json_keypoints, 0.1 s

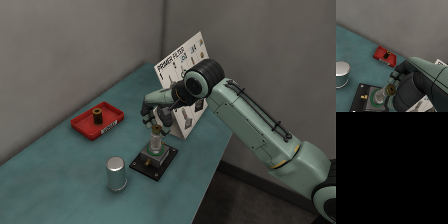R 448 -171 149, -1 0 -100, 82 -58 -1, 36, tips 19 28 149, 30 84 150, 8 84 150, -14 49 79. Camera 326 337 636, 14 -77 -63, -96 -25 9
{"arm": {"points": [449.2, -170.9, 269.3, 425.3, -154.8, 149.4, 471.4, -187.3, 149.1], "thumb": [19.5, 28.3, 148.9], "index": [30.4, 83.8, 149.7], "middle": [8.3, 83.7, 149.8], "ring": [-13.5, 48.7, 79.2]}}

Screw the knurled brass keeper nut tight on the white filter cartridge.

{"arm": {"points": [448.9, -172.2, 270.2, 423.1, -161.8, 150.2, 474.8, -181.9, 150.2], "thumb": [19.5, 28.9, 148.9], "index": [30.3, 84.0, 149.8], "middle": [8.2, 84.1, 150.2], "ring": [-13.5, 49.0, 79.3]}}
